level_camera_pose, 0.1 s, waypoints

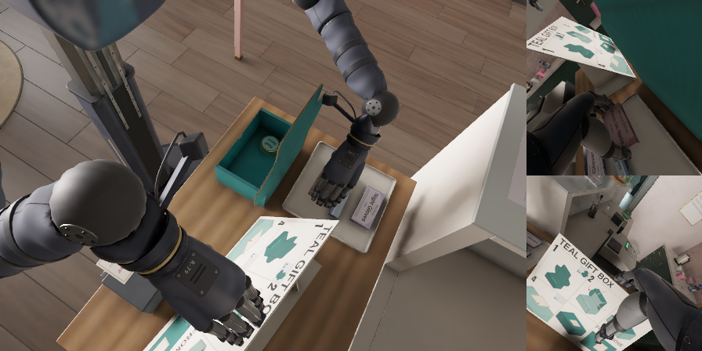R -22 459 59, 0 100 0, 85 0 -52, 96, tips 15 -12 123, 21 106 124, 4 106 125, -13 107 122, -28 104 102. L 210 693 331, 0 100 0, 54 0 84, 83, tips 16 1 125, 21 -96 126, 4 -96 125, -13 -96 121, -27 -91 109. Base. Camera 1632, 7 89 45, 100 -8 0
R494615265500600500585500448096t500500500i500500500m500500500r500500500l500500500 L552673333500600500554500584083t500500500i500500500m500500500r500500500l500500500 B500500500

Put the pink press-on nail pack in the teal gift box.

R495615265 L554649332500600500553500585068t500464498i500521501m500510500r500507501l500497499
